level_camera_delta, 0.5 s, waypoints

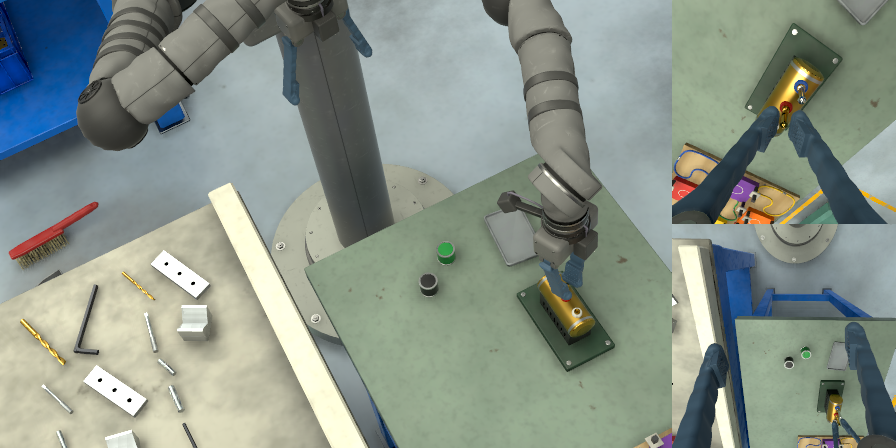R -211 1222 1051, 0 100 0, 82 0 58, 124. L 128 1443 764, 3 99 -10, 67 6 74, 12. Camera 1575, -14 84 53, 99 16 0

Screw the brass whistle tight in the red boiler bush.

R500500500 L500499500498431508500
